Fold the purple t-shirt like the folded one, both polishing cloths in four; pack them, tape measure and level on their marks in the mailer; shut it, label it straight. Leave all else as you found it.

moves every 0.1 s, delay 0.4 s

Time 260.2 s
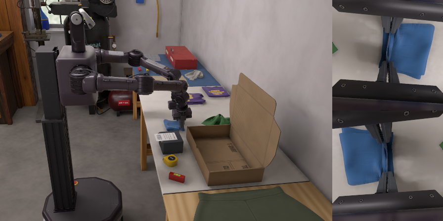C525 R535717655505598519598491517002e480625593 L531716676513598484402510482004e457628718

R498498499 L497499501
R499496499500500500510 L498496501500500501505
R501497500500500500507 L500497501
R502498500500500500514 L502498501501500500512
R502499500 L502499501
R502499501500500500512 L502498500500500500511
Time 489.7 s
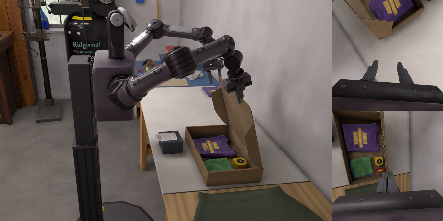C525 R593630563531593520592466516002e517567496 L581645662524596483414529543046e489575686

R506499501503500486500
R506499501504500486500
R506500501504500486504
R506500501504500486504
R506501501504500486500
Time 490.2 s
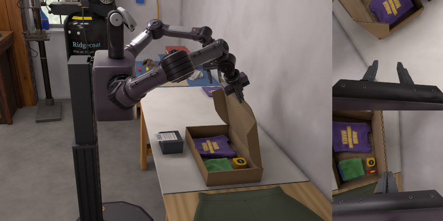C525 R595630563549584522583447515003e514569489 L581645662524596483414529543046e489575686

R507502502504499486504
R507502502503499487500e500508492
R507503501503500487500e500507494
R508503501504500486500e501509493
R508504501503500486500e503512493
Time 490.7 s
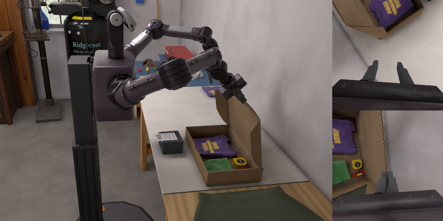C525 R598630564568569526568428512004e512574482 L581645662524596483414529543046e489576686

R508504501503500487500e505518492
R508504501503500487500e506522492
R508504502503500487500e505520493
R507504501503500488500e505519494
R504503500502500492500
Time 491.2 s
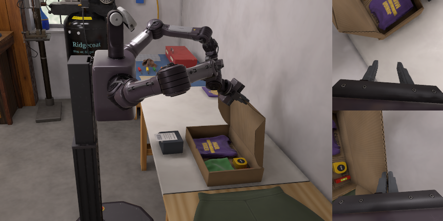C525 R602631565582550529550414509003e512579478 L581645662524596483414529543046e489575686

hold
hold
hold
R503503501502500493500e503513497
R504505502504500486500e505525494
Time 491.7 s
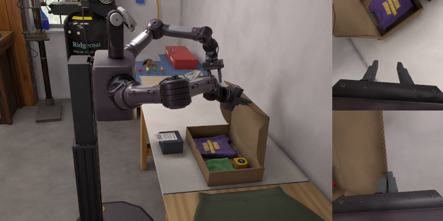C525 R604632565589535530535407507003e513586475 L581645662524596483414529543046e489575686

R502506500504500483500e505526495
R500507499504500483500e508523501
R500507498504500484500e512520507
R500507498504501484500e518521514
R501507498504501483500e522524521
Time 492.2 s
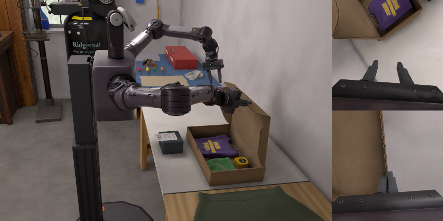C525 R605634566593519531519402504003e514594473 L581645662524596483414529543046e489575686

R501508498504500483500e521529523
R501507499504500483500e519534523
R501507499504501483500e515538524
R501507499504501483500e511538523
R501507499504500483500e507537521
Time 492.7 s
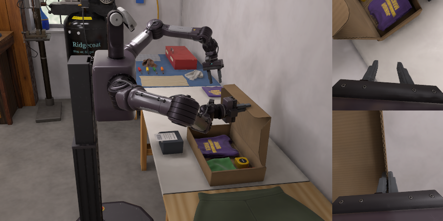C525 R606637566594487531487401497003e523606480 L581645662524596483414529543046e489575686

R501507500504500483500e502544520
R501506500503500483500e494549514
R501505499502501489500e493536509
Re496515504
R499500498499501504500
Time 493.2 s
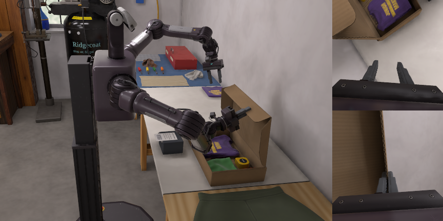C525 R607640566584455529456411491003e528627491 L581645662524596483414529543046e489576686

R498498498497501510510e493495482
R497497498496501514506
R497495498496500517513
R498495498496500518500
R498494499496500517513
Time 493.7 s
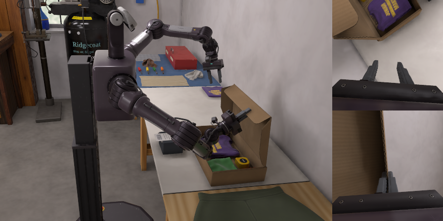C525 R607641566583453529454412491003e525634488 L581645662524596483414529543046e489575686

R498494499495500517500
R498492499496500517513
R498492500496500517500
R498493500496500517506
R498494500496500517500
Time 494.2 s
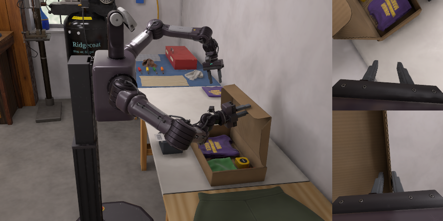C525 R606638566594485531485401497025e518623475 L581645662524596483414529543046e489576686

R499494500496499516500
R499495500496500515500e505487503
R499497499496500513500e508489506
R499498499498500509500
R499500499499500504503
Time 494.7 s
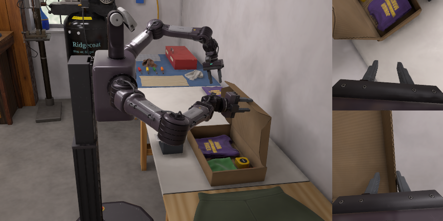C525 R606634566594516531516401502038e512615468 L581645662524596483414529543046e489575686

hold
hold
hold
R499500500500500500503
hold
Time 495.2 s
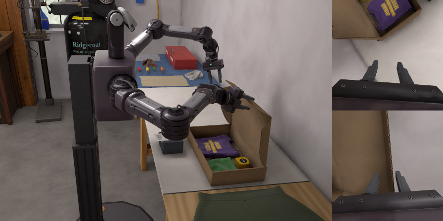C525 R606633565591530530529405505038e514611470 L581645662524596483414529543046e489575686

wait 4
R499498501
hold
hold
R494498498
R489498495 L498499500500500500503
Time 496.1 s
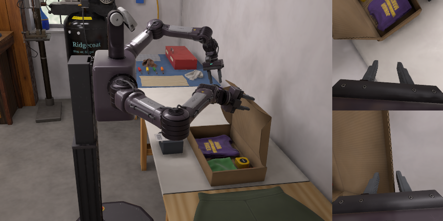C525 R606633565591530530530405505041e514611470 L581645662524596483414529543046e489575686

R484497492
R480496490500500500503 L498499499500500499504
R480496490
R483497490499500501505 L499499500500500500500
R488499488496498504500
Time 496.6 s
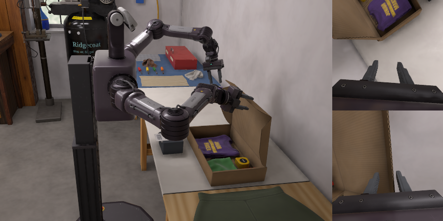C525 R603633564591530530530405505041e512611468 L581645662523596483414529543046e489575686

R492501485493495508500
R494503480492494511500
R494503475492494511504 L498499500500500500504
R495503472492494511500 L498499500
R497502470491494511500 L498499500500500500505
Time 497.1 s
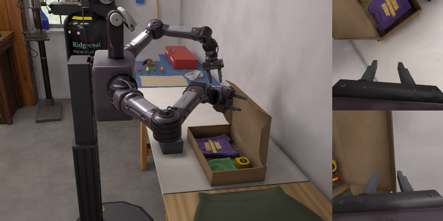C525 R594632559588535531533406510046e505610463 L581645662524596483414529543050e489575686

R498502469491494511500
R499502469492494511504 L499500500500500500503
R500502471491495510500
R501502473491494510500e505491504
R503502475492492510500
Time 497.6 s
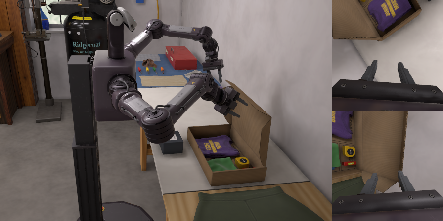C525 R592634544574558534551418528050e499607459 L581645662524596483414529543055e489575686

R505502476492490509500
R508504477492489508500
R510505477492489508503 L499499500500500500503
R512506477492489508500e519485516
R515507479492489508505e520477520
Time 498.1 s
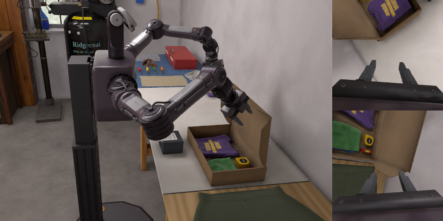C525 R592635528556576533561435546054e500604460 L581645662524596483414529543057e489576686

R516506481492489508500e523476525 L501500500501502499500
R515506485491489508500e525476531 L504500499501503498500
R514507491492489508500e527474538 L508500497501503498500
R514505495492490507500e526474544 L512500496501503499500
R516504502495495504500e522481541 L515500495501503499500
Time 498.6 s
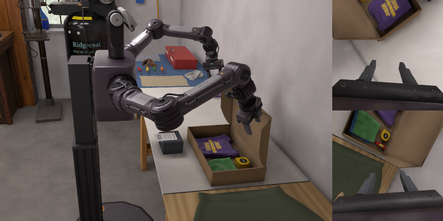C525 R599639515535588531557453567059e510595469 L581645662524596483415529544060e489575685

R519504509e519490536 L517500493501504498500
R521505515e518494537 L517499491501504498500
R521506520e519499541 L516499490501503498500
R519505522e519504542 L515499490502503498500
R516504522e516506540 L513499489501503498500
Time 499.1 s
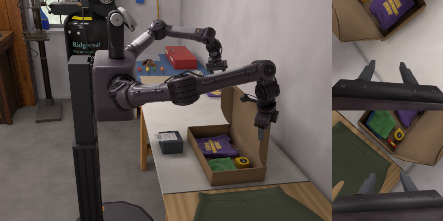C525 R609642512519595525551469580059e523584487 L588645659525595484418530549060e495576680

R511502522e511504534 L511500485
R506501522 L510500482
R503500521 L509499478
R502501520 L508500477
R500501517 L506501481
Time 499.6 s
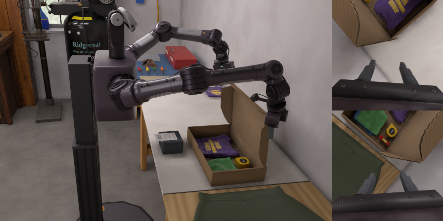C525 R621645522519595525551469580059e531584506 L597645653527595484423531555060e502576672

R499500513 L504500487
L501499494
R496500502
hold
L498500500
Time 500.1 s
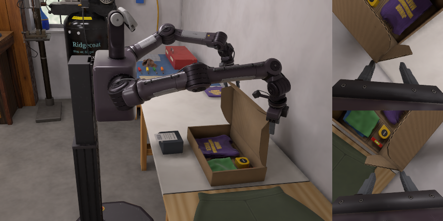C525 R624646533519595525551469580059e533586515 L602646642527595484423531555060e506578664

hold
hold
L498500501
R495501500
R494500500
L497500501
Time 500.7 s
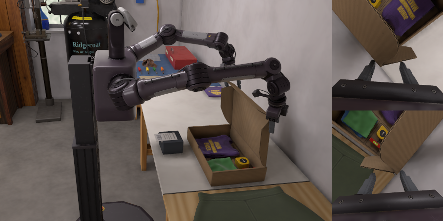C525 R625646534519595525551468580059e533586515 L603646641527595484423532555060e507578663

R496500500
hold
R492503499 L494500499
R483504497 L485502496501500499500
R476503496500500499500 L478504493
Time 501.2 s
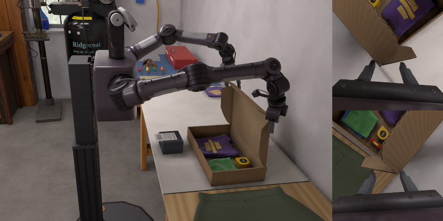C525 R624646534519595525551468580059e533585514 L603646641527595484423532555060e507578664

R474502495 L476504493500500500500
R477504496 L478504495
R481505498 L482505496
R483506499 L485506496
R484506499 L485506496
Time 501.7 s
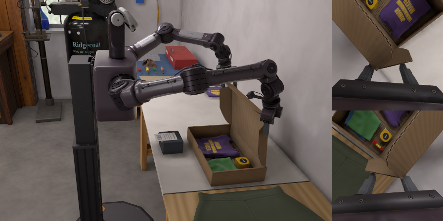C525 R616648532520595525550468580059e528584498 L595648639528595485423532555060e502577671

R485505500500499501500 L487504495
R487503502 L491503494500500501500
R490502504500500501500 L493502493
R492502506 L495502493499500501500
R492502506499500501500 L495502493
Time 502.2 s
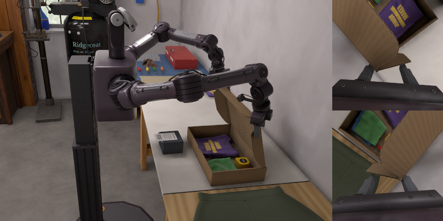C525 R608651532520595525550468580059e523586488 L587651637528595485423532555060e498577678

R492502505 L495503493
R492502505500500501500 L495503493500501501500
R491502505 L495503493
R492503504500500501500 L495503493499500501500
R492503504 L495503493
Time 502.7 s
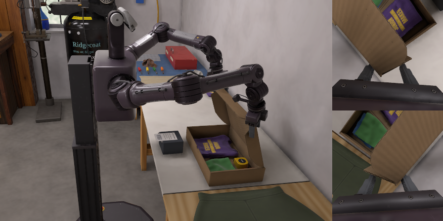C525 R604652534518595524551470581059e523587486 L585652633527595484422531555060e498578677

R492503505500499501500 L495503494
R492503505 L495503494500500501500
R493502505500500501500 L495502495
hold
hold
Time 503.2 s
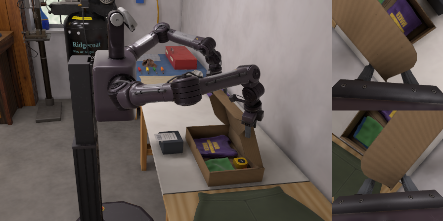C525 R601654536517596524551470581059e522587485 L583654630525595484422530555060e499578677

hold
R492503500500500501500 L494503498499501501500
R486507499500500502500 L489507497
R485508498500500502500e497499496 L487508497499500502500
R486508498500500502500e498497498 L487507497499500502500
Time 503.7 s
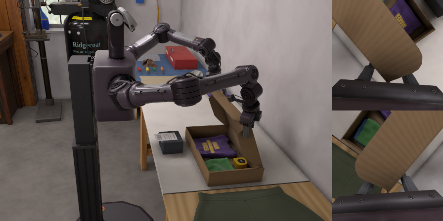C525 R600655537516596524552471581060e522588485 L582655629524596484422529555060e499578677

R487509498499500502500 L488508497499500502500
R487509498499500502500 L488509497499500502500
R488509498500500503500 L489509498499500502500
R488510498500500503500 L489509498500500502500e501501499
R489510498499500502500 L489509498500500502500
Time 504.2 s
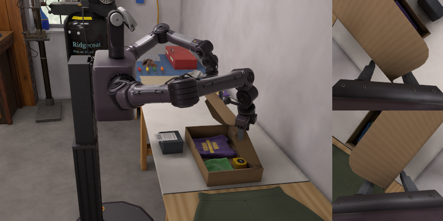C525 R593659536513596524553473581060e520588481 L576659627521596483421527555060e498580679

R489510498499500502500 L489509498499500502500
R489511498499500503500 L490510498499500503500
R490511499 L491510498
L494506499
R497502500
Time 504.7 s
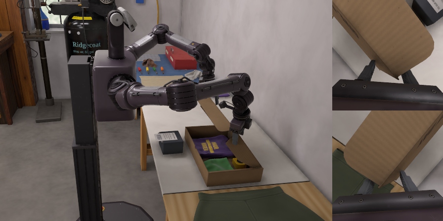C525 R588664535510597523554475581060e518590478 L570664626517597482420525555060e498581681

hold
hold
R494503499499500501500 L495503500499500501500
R490507497499501502500 L492507499499500502500
R489509497500501502500 L490509499500500502500
R490509498500500502500 L491508498500500502500
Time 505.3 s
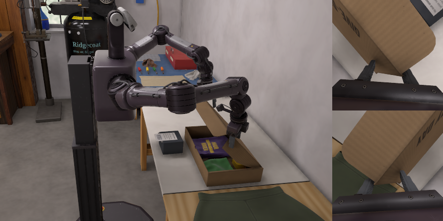C525 R585667535508597523554477581060e518591477 L568667626515597482420523555060e498582682

R491509499 L492508498
R492509499499500502500 L492508498499500501500
R492508499499500502500 L492508499499500502500
R492509499499500502500 L492508499
R492509499499500502500 L492509499500500502500
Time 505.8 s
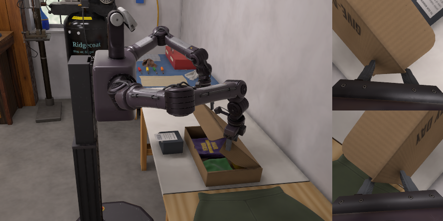C525 R581671534505597522555479580060e517593475 L565671625512598482419521555060e498585683

R493509499499500502500 L493509499
R493510499500500502500 L494509499499500502500
R493510499500500502500 L494510499499500502500
R493510499499500502500 L494510499500500502500
R494509499e504499505 L494509499
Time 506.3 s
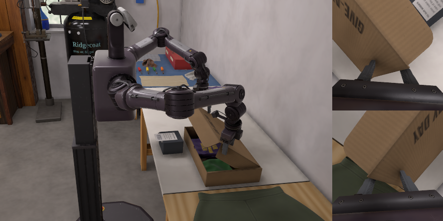C525 R578676533502598521556481581060e517595475 L561676625510598481419519555060e498587684

R496506500 L496505499
hold
hold
hold
R499498499 L499499501
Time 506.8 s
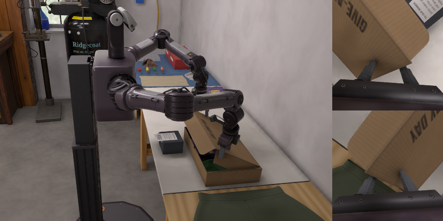C525 R575681532499598521556483581060e517596474 L558681625507598481419517555060e499589684

R500496497
R500493497 L498499502
R500491497500501501500 L498500503
R499486498500503500500
R497482501500506500500
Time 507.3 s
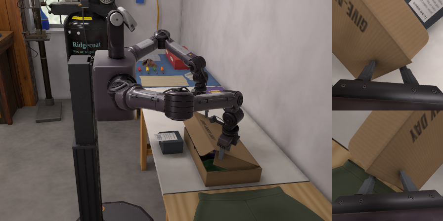C525 R575681532499598521556483581059e516596474 L558681625507598481418517555060e499589684

R495478503500508500500
R494475504500508500500
R493478504499507500500e497489501
R491484506499508500503e497487502
R489492510499510501500e500491504
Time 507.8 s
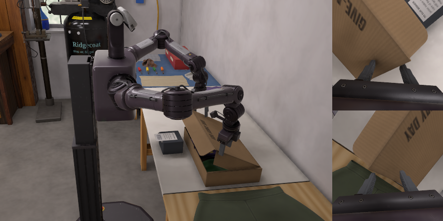C525 R574673531501598521563483576059e514594473 L558681625507598480418517555060e498589685

R487497515498512502505
R483499523497513502500
R479499530497513502500
R477500535497513502500e512487521
R476500538497513503503e513483525
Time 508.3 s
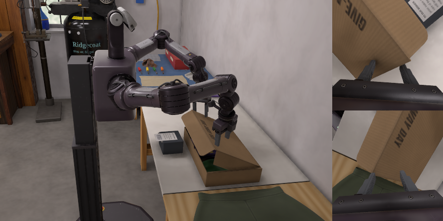C525 R570666536503598519576485564064e513589473 L558681625507598481418517555060e498589685

R475499539498513503500
R476499539498513502500
R478499536497514502500e515491532
R481500532497514503504e511486535
R486499526498513502500e507489529
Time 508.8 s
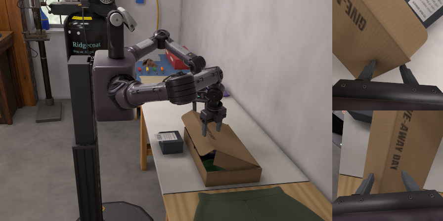C525 R559666556502599513590492543067e520584484 L558681626507598480418517555060e498589685

R490500518498512502500e507496522
R494502511499508502500
R497506507
R499511505
R499514505
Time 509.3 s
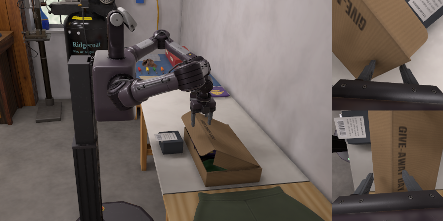C525 R551666572501600507598498520071e526579499 L558681626507598480418517555060e498589685

R499515505
R500515504
R500512502
R499508501
R499504500
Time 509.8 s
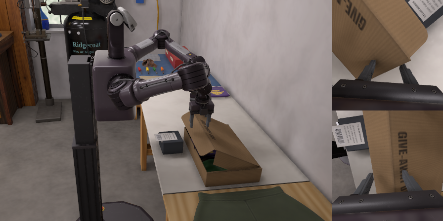C525 R551672576500600507598499517071e529582503 L558681626507598480418517555060e498589685

hold
hold
hold
hold
L499499499
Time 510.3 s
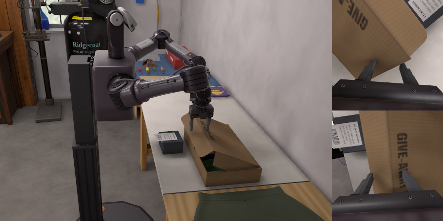C525 R551676577500600507598499517071e530584504 L558681626507598480418517555060e498589685

L500498499
hold
L499499499
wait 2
L499498501
L498496502
L498494503
L499492503500501500504
L501487502500504500500
L503483500500507500507e501489493
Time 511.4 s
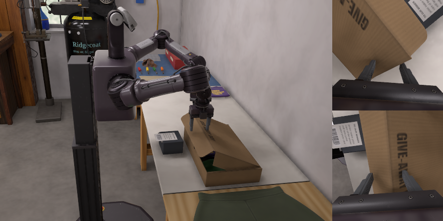C525 R551676577500600507598499517071e530584504 L558681626507598481418517555060e498589685

L505480498500509500500
L508479499500509500510
L511482500500509500500
L512487499501509500504
L517495498504510497500
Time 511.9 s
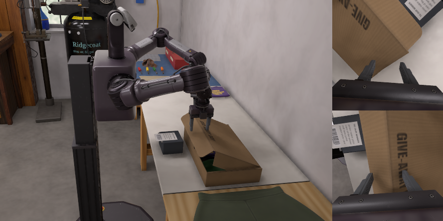C525 R551676577500600507598499517071e530584504 L559674627505598480423517561066e497584683

L523501497506511495503
L530506495508511494500
L536510493508511493503
L540513491508512493500
L543515490508512493504
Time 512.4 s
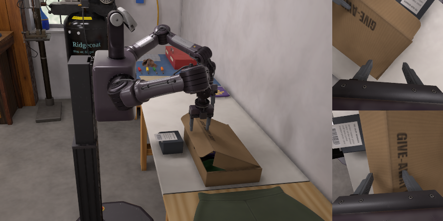C525 R551676577500600507598499517071e530584504 L567668626504598483436516575077e502581675

L545515488508512492500
L544516489508511492503
L540518490508511492500e520533457
L534517490507511493500e515538464
L519511494505507495500e509531478
